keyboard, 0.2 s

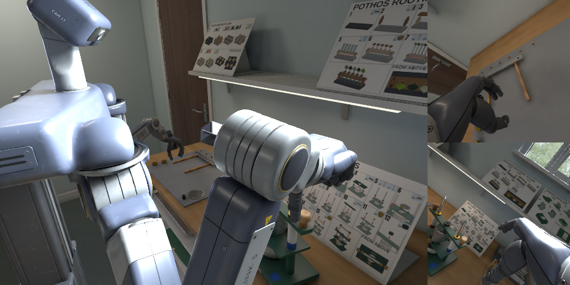R 149 236 380, 24 90 36, 64 -43 64, 96, tips 15 -12 123, 24 105 124, 7 106 126, -10 40 66, -21 39 60. L -235 575 1296, 0 100 0, -68 0 -73, 42, tips 15 -18 124, 24 -75 125, 6 -76 125, -10 -40 66, -21 -39 59. Base. Camera 675, -2 37 93, 100 6 0

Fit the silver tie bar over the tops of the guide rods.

R> s1 x1 L> x1 B -7 23 -4.1
